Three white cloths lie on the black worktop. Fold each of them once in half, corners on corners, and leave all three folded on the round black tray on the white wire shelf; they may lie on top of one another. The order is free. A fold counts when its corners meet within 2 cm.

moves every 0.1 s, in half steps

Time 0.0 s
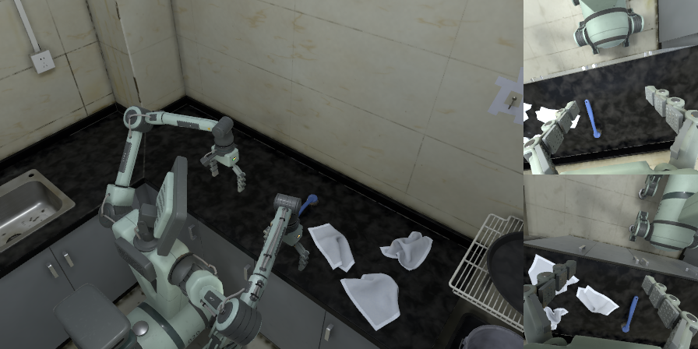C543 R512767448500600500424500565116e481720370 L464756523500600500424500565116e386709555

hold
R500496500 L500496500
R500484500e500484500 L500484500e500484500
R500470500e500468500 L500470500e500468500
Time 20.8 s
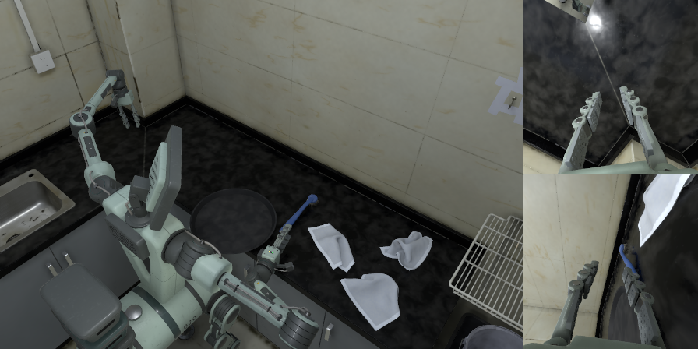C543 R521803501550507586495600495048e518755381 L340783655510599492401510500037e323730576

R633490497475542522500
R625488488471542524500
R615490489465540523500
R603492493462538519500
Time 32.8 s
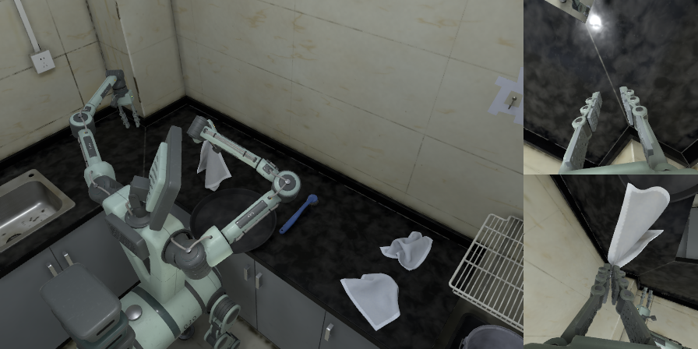C543 R441737568500569572409530471003e511722484 L340783655510599492401510500037e323730576

R387520555489500529500
R387520555489500529500
R388520556489498529500
R388520556490498527500
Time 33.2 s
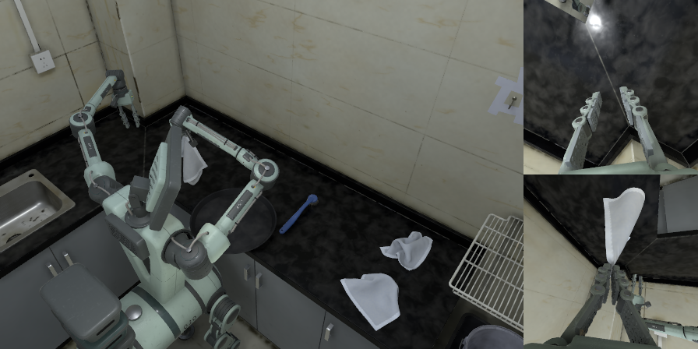C543 R416741580484574565405507469003e494725500 L340783655510599492401510500037e323730576

R388520556490500527500e418516553
R388520556488500528500e414518548
R390520557488500528500e410522543
R395528555486500527500e410526536
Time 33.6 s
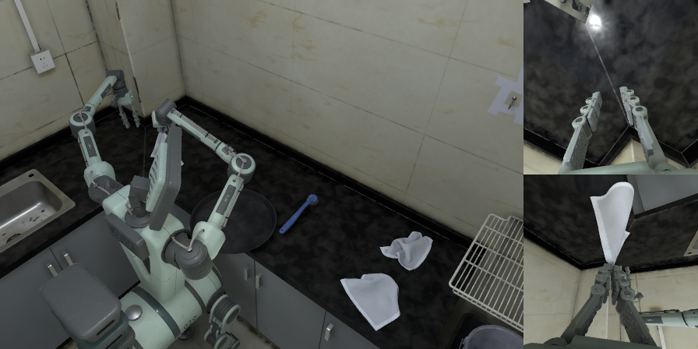C543 R391746593469576558406485470003e475729511 L340783655510599492401510500037e323730576

R429560543486500519500e439532523
R469592528485502509500e476514509
R516610512486502501500e513512498
R547612501487504494500e531530496 L504500498500502500500
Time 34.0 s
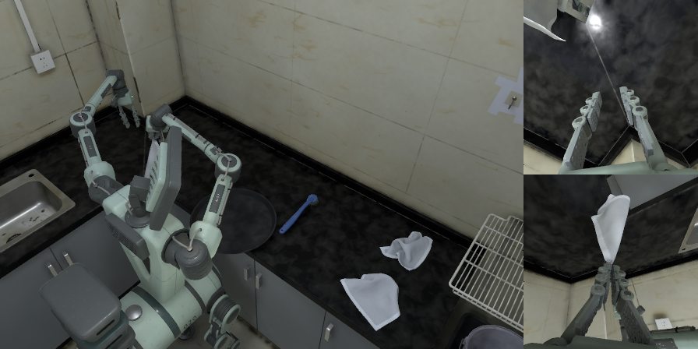C543 R382763599464580548407474474003e466733514 L340783655510599492401510500037e323730576

R565604493483508494500e537538493 L519506488500508500500
R569588491480514495500 L541510476502514501500
R573576488480522495500 L563516459504520500500
R575572485479528496500 L579522448506526501500
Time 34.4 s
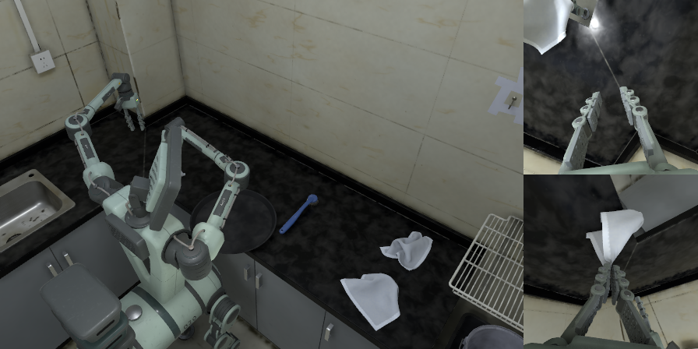C543 R396784597472587540404475488003e474741513 L349785650509599492401510511037e318732573

R578566487479530496500 L589524442506530501500
R578566487478530494500 L596524439505532503500
R576566488478532494500 L597526438505532503500e500498500
R576566488481532493500 L597526438503532502500e509494505
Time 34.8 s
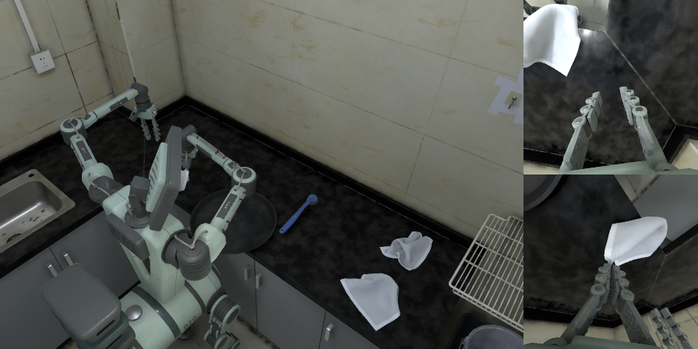C543 R413798594483594531403478514003e479745511 L369791637504600496406505534037e314733572

R577562489486534492500 L597526438503532502500e517492510
R577558486489536491500 L596528439503532502500e525486513
R572548486493538493500 L589526442503530502500
R567538487496538491500e521502489 L582522447503528502500
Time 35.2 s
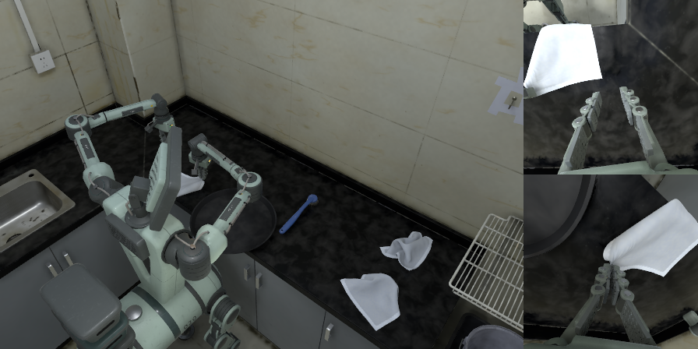C543 R430811591496597526410486541003e484749508 L390797623501600499417501555037e320731574

R554528489500530493500e521496489 L566516458502522501500
R540522492501522494500 L546512472500514500500
R521512496500514496500 L523508486500508500500
hold
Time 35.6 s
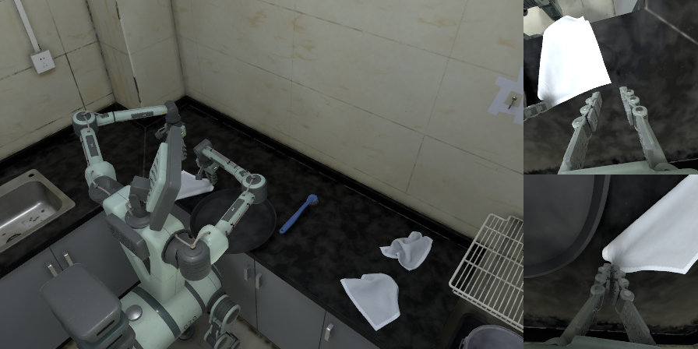C543 R439816589505596526418489557003e488749507 L400800617500600501424499565037e325729577

R500498500500500500500
R500500500
hold
L500500500
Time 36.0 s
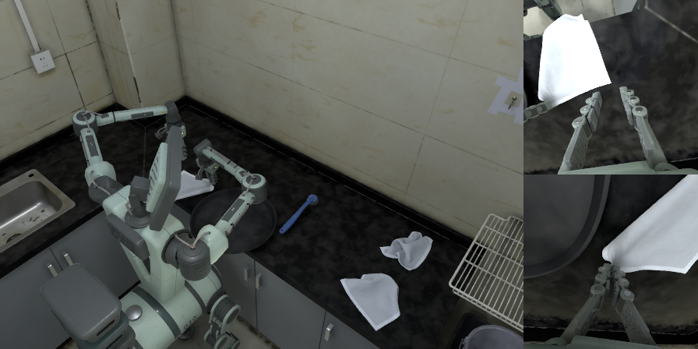C543 R439816589505596526418489557003e488749507 L400800617500600500424500565037e325729577

hold
hold
hold
hold
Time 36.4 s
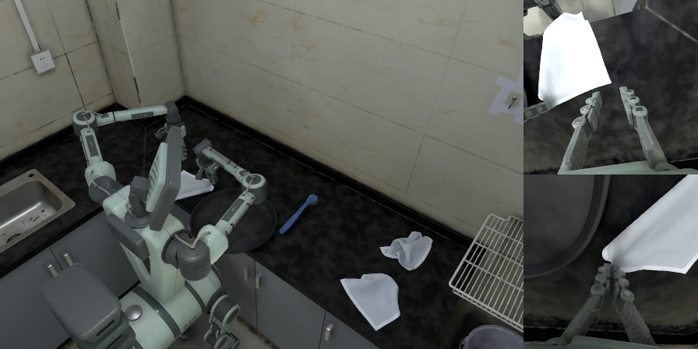C543 R439816589505596526418489557003e488749507 L400800617500600500424500565037e325729577

hold
hold
hold
L500524496500496500500
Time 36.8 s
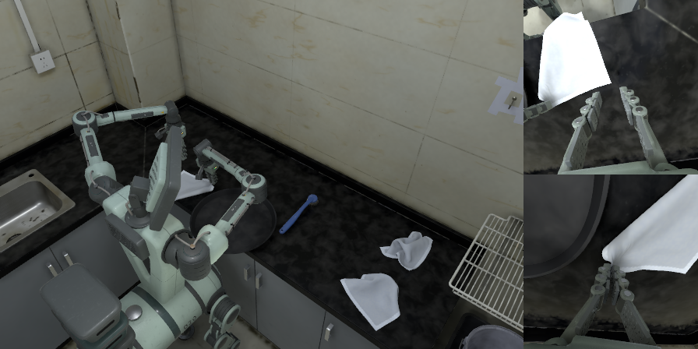C543 R439816589505596526418489557003e488749507 L400800617500600500424500565037e325729577

L501550491500490500500
L500568488500488500500
L500574488500488500500
L499562490500490500500e500528504
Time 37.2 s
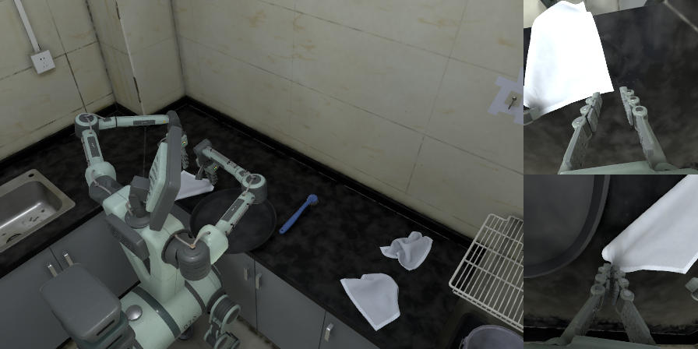C543 R439816589505596526418489557003e488749507 L400813614500600500419500559037e326733578

L500542493500492500500
L499530497
L501522498
L500514500
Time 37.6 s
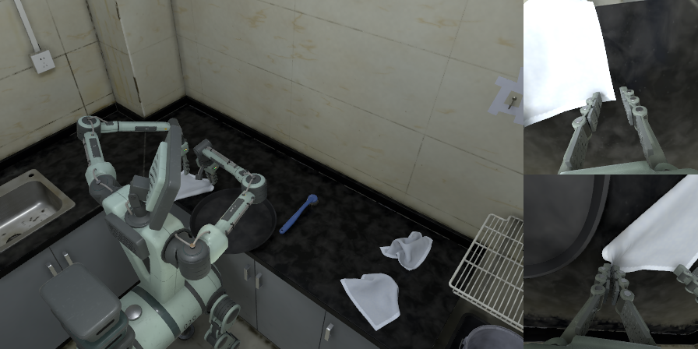C543 R439816589505596526418489557003e488748507 L400821613499600500417499556037e326736579

L500504500
hold
L500502500500500500482
hold
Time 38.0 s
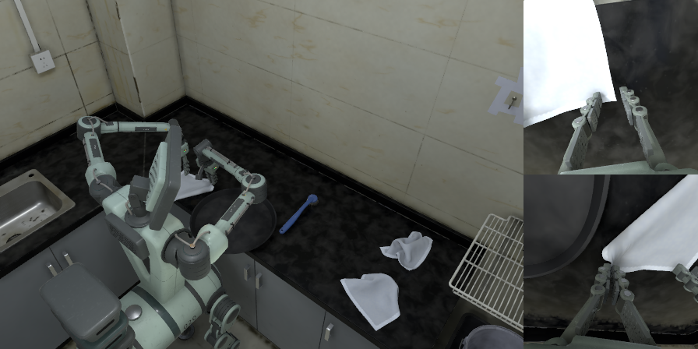C543 R439816589505596526418489557003e488748507 L401821613500600500417500556037e326736579

hold
hold
hold
hold
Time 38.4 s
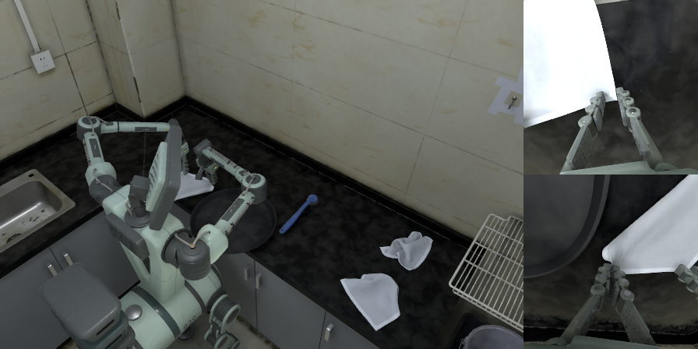C543 R439816589505596526418489557003e488748507 L401821613500600500417500556019e326736579

hold
L497502501500500500497
hold
hold
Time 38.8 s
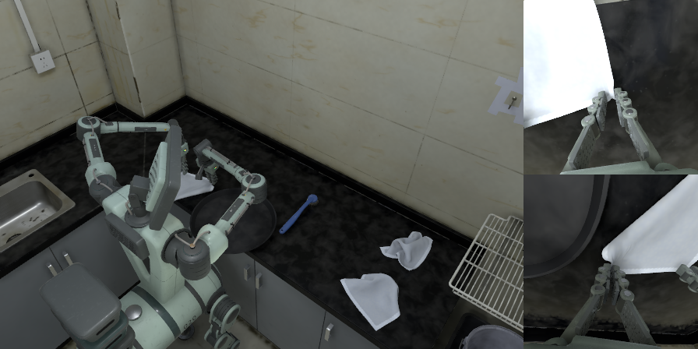C543 R439816589505596526418489557003e488749507 L400821613500600500417500556017e326736579

L500502500499500502492
L500502500499500502492
L499504502500500500494
hold
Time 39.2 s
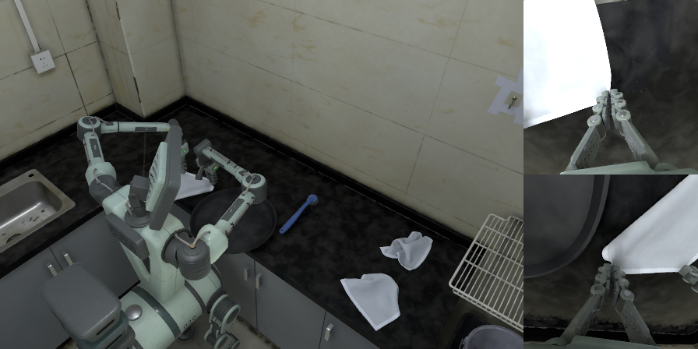C543 R439816589505596526418489557003e488749507 L400822614500600500417500556002e326736579

hold
L500502500502500501495
hold
hold
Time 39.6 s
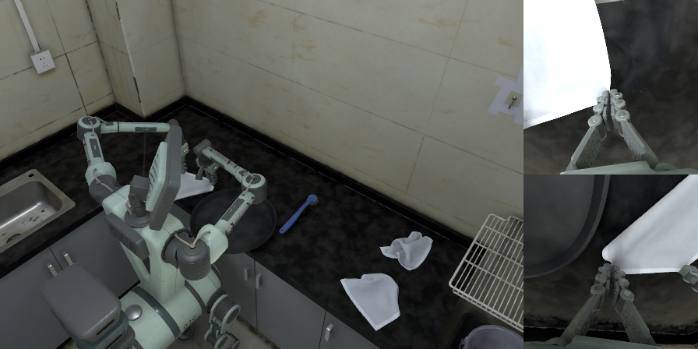C543 R439816589505596526418489557003e488749507 L400822613500600500417500556001e326736579

R501478498498500499500 L503476499501502498500
R500452496498502496500 L507448497505502496500
R499426494498502496500 L510420495509502494500
R500414493498502496500 L509404494509502494500
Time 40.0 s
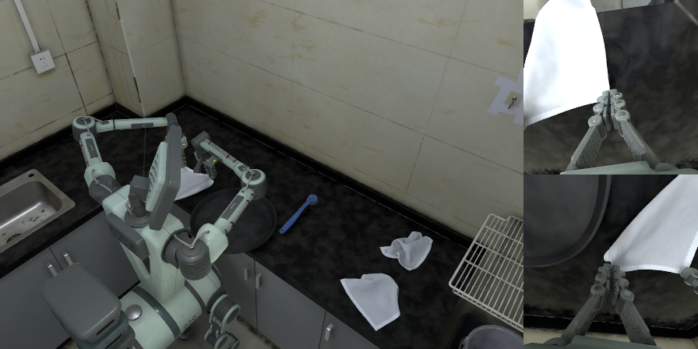C543 R439804588507597524419492558003e487744507 L402809613504600505418500557001e323735577

R500406493498502496500 L512396496509504494500e482478487
R500406493496504495500e487442502 L513396494509504494500e488474488
R500406493496504495500e482438503 L511394493510504492500
R501404491496502495500 L511394493511504493500
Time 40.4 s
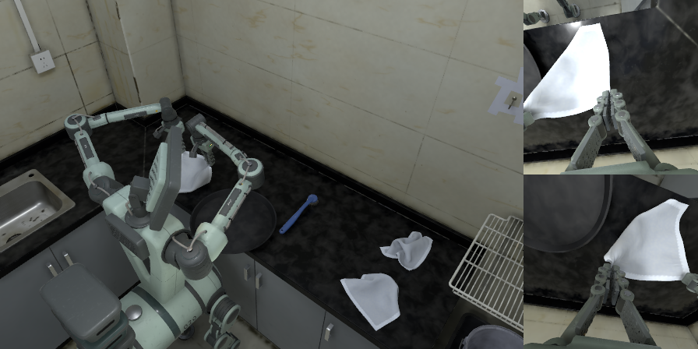C543 R439783587511597522420496560003e485732507 L404785611510599512420500560001e319730574

R506408483497502493500 L518398485510502495500
R514414473497504493500 L526404474509502494500
R527426453498504496500 L536420456509504494500
R540442435499504497500 L548438438508506495500
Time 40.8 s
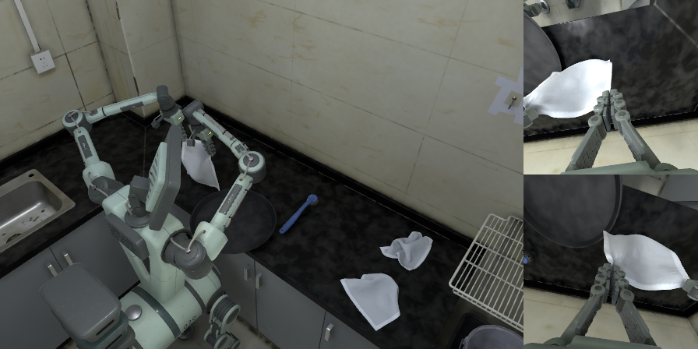C543 R443765578515597520421500562003e487722504 L411766604515597519421500562001e320725574

R551466421502504497500e567474448 L557462422504504498500
R555482414502504497500 L560480417502502497500e535462508
R556492410501504498500 L560490415502504497500e540462508
R558494409 L560492415e550462510
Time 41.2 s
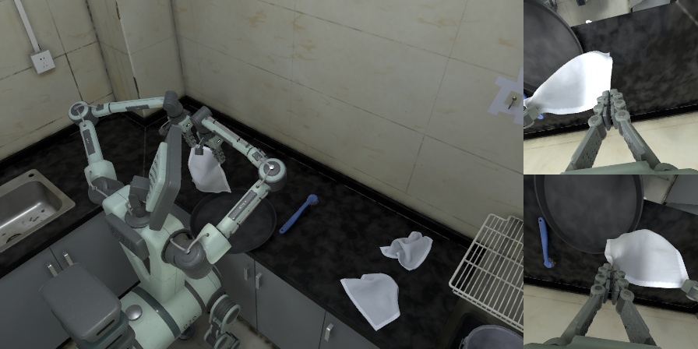C543 R455761559518596522423499564003e503718491 L424761585517596522423499564001e328717575

R559496412499504497500 L559494416501504498500e556462509
R557498415 L559496419e560460506
R552500426498502499500e550500430 L555500430e561464504
R551504440497502501500e540486428 L551504444498502499500e559470503
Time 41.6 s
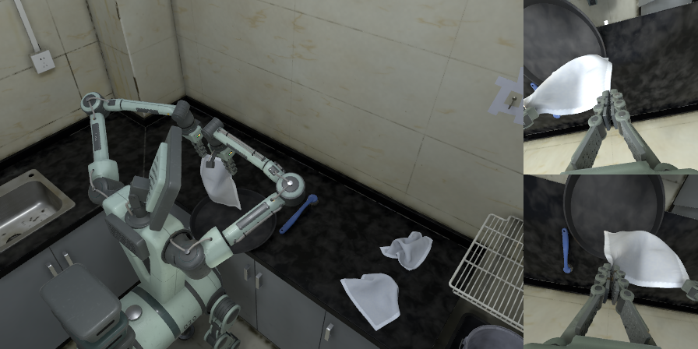C543 R467760542519595523424500565003e516718474 L436760569518596523424499565001e341709577

R549510450e534490434 L548508452e557476502
R549512455496500502500e532506440 L548510457497500501500e560478502
R548512457 L550510458496500502500e564480499
R547514458496502502500 L547514458e560484497
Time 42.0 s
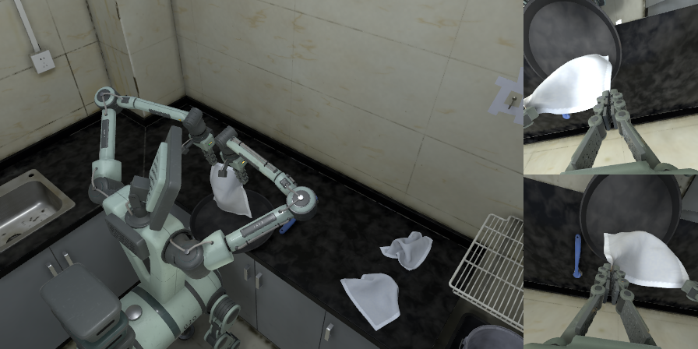C543 R478762532518596521424500565003e524719460 L447762559517596521424499565001e355703577

R533528462 L533528462e547494501
R515544464497500501500 L515542464498502499500e530504504
R496554469 L496552469497500501500e515510507
R481556470496500502500 L480556471494500501500e503516507
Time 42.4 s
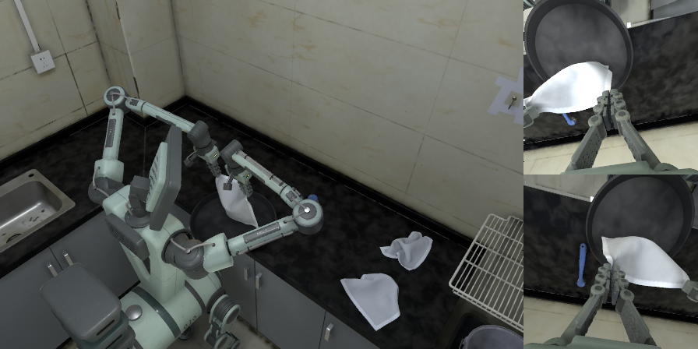C543 R480772525517597520424500565003e528724452 L449772551516597520424499565001e364703577

R472558466492500505500 L469558467492500505500
R464560459491500506500 L464558459491500506500
R460558454490500508500 L460560454490500508500
R459556452487500510500 L458558453488500509500
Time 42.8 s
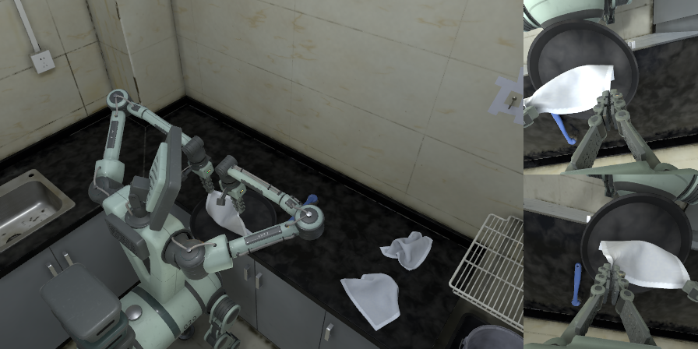C543 R472785515512598513424500565003e529730452 L441785542511599513424500565001e364707579

R462556455484500514500 L460554454485500512500e509518508
R464554459483500516500 L465552457483500516500e514518508
R469548462482500515500 L469548462481500516500e513524510
R471542468482500515500 L472542469481502516500
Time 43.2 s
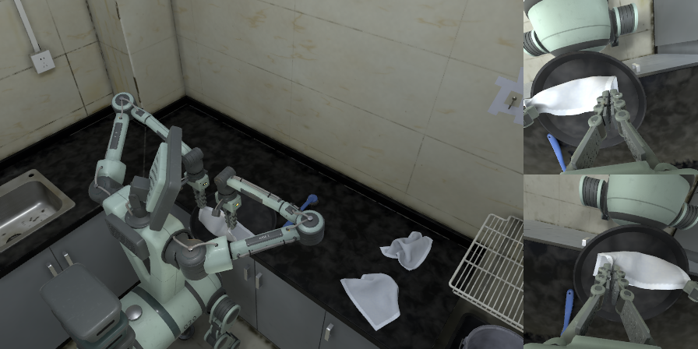C543 R464796506501600500424501565003e530737453 L433796533500600500424500565001e367712581

R476534474483502516500 L476534474484500514500
R483528478485502512500 L483528478487500510500
R491516488491500506500 L491516488491500506500
R497504498 L497504498
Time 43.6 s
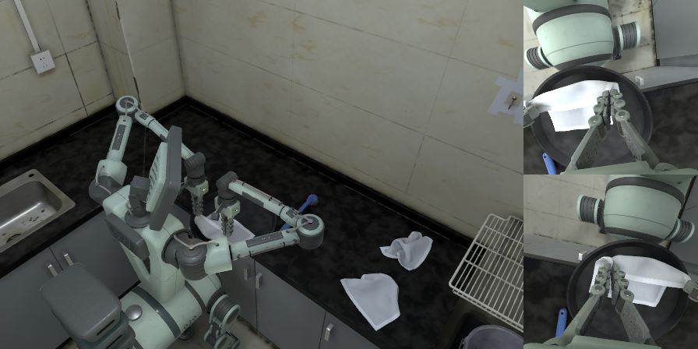C543 R461801503494599492424501565003e530742453 L430801529493599492424500565001e369717583

hold
hold
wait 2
R515506514504502498500 L516506517504502498500
R532514529509502494500 L532514532507504493500
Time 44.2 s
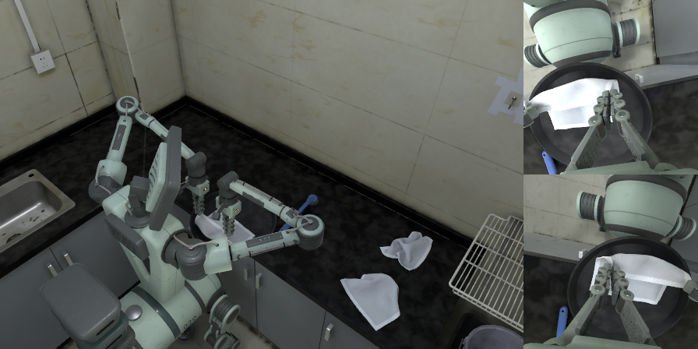C543 R463802505495600494425500566003e530742452 L432802532495600494425500566001e369717583

R541520537510502492500 L543520541510504492500
R543520541511504490500e500498496 L545520544511504490500
R544524539510504492500 L542524542510502492500e516506501
R540528534506502494500 L537530539506502494500e518508502
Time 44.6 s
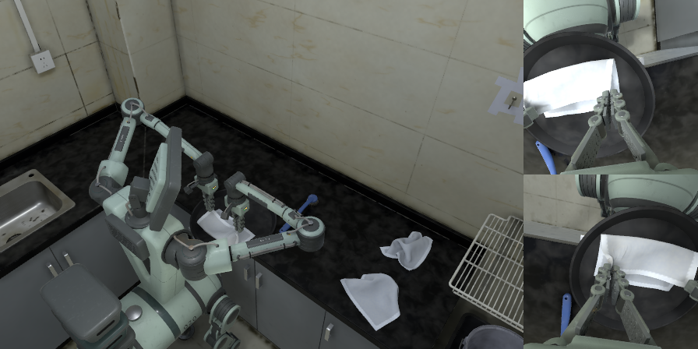C543 R473807513501600501426500567003e530742451 L442807541500600501426500567001e372720583

R534534528 L530534535e517514503
R529538522500502500500 L523538531500500500500
R525536520499502502500 L519536526499500502500
R521532515499500502519 L516532519497500501521
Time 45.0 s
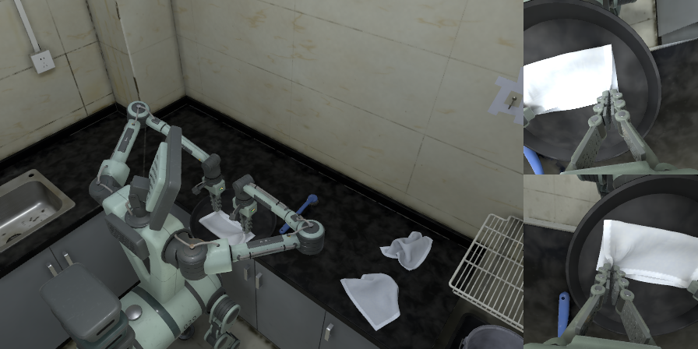C543 R479815518501600500427500568003e530746451 L447815547499600500426499568001e376724584

R513518510 L509518512
R503506502500500500500
hold
hold
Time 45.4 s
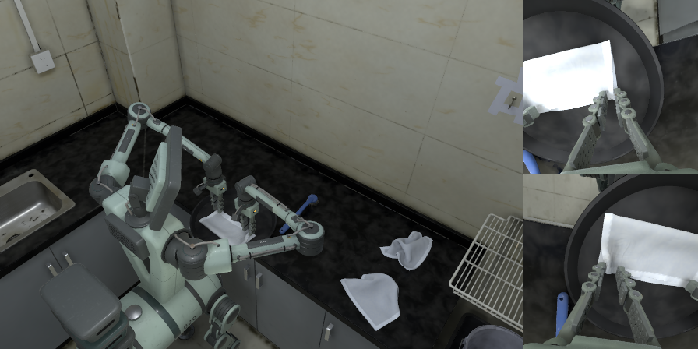C543 R480817519500600500426500568022e530747451 L448817548500600500426500568020e376725585

hold
R500498500500500500512 L500500500500500500512
R504498498 L496498502
R507496493500500500513 L493496507500500500513
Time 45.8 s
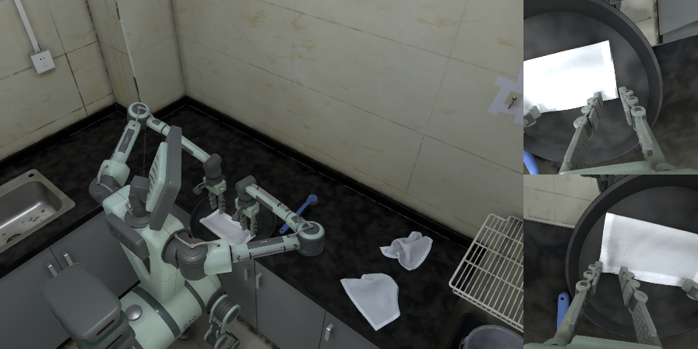C543 R480817518500600500426500568036e531747451 L447817549500600500426500568036e376725585

R510488487 L488488512
R512476488 L487478513
R511460490 L489460510
R508448491 L491448506
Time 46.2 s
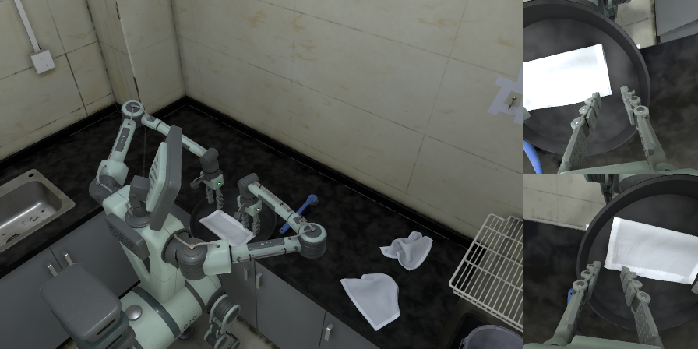C543 R483810516500600500427500568040e531745447 L445810551500600500426500568040e371723585

R506446494 L494446506
R502452497 L498452503e491474492
R500472500 L500472500
L500492500
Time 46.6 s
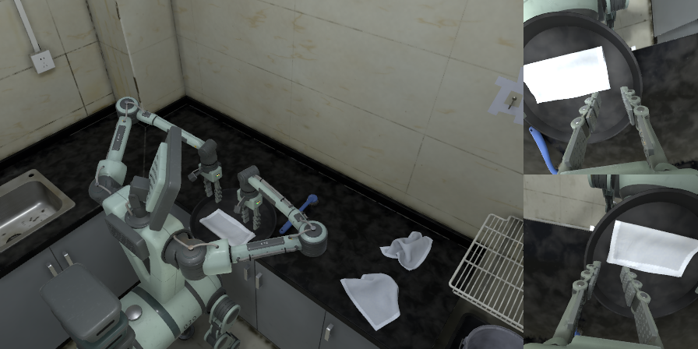C543 R483801515500600500426500568040e532741445 L444802552500600500426500568040e368719584

hold
hold
R516498489500486500500 L482496517500496500500
R535492477500470500500 L460492539500492500500
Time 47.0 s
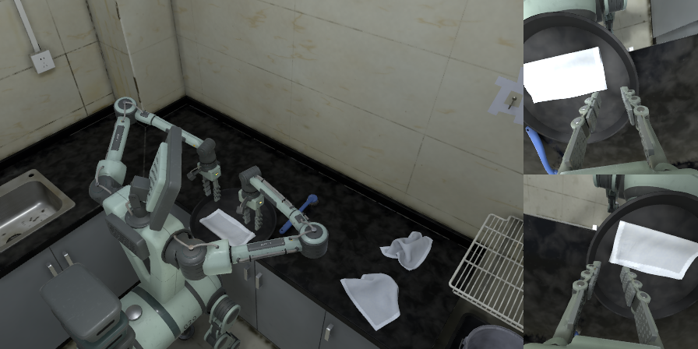C543 R486801514500600500422500562040e532741444 L441801555500600500425500566040e366719584

R551486466500456500500 L440490559498488499500
R563484459500444500500 L426488574498486499500e391516494
R569484453498438499500 L416486582498484499500e383516484
R573484451498436499500 L413484585498482499500e383524477
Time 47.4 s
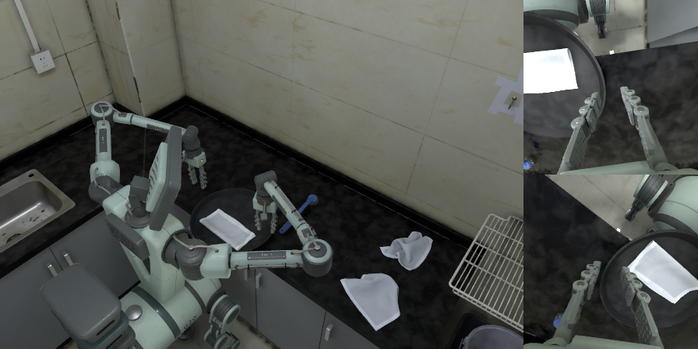C543 R500798504500600500403500524040e533741428 L425798571502600498418503557040e343722582

R574486449500434500500 L412486586498482499500e393530472
R574488449498432499500 L413486588498482499500e407532468
R574492452499434497500 L413484588498482499500e419534467
R574496452499434497500 L412484589498482499500e429532466
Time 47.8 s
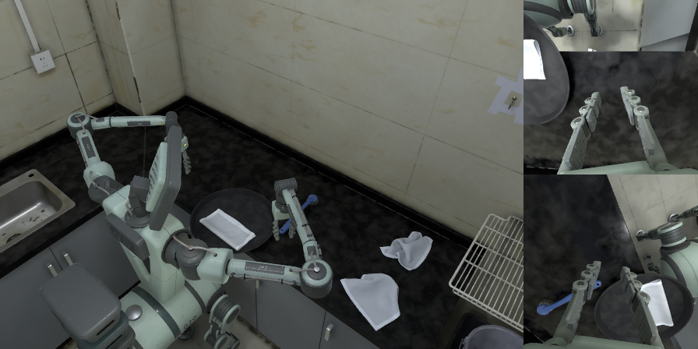C543 R516795493500600501403500475040e531741411 L405795590505600496411506545040e321730575

R575500450498432499500 L412486589497482501500e442528469
R574506452498432499500 L412486589497482501500e457522474
R573512451498434499500 L412484589497482501500
R573516451498434499500 L412484589500482500500
